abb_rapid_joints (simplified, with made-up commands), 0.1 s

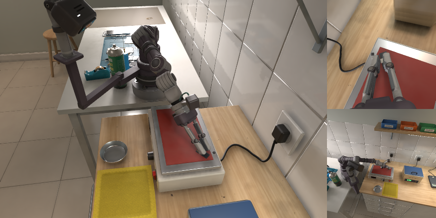R joints 60 66 45 52 11 28 128, 398 -272 96, 72 -13 -68, -18 -98 0, 7. Camera 528 -617 526, -45 61 -65, 80 60 0
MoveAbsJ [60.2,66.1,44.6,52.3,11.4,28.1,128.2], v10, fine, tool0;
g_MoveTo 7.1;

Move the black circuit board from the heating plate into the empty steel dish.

MoveAbsJ [61.8,64.4,45.2,54.6,11.6,27.7,128.6], v100, fine, tool0;
g_MoveTo 0.0;
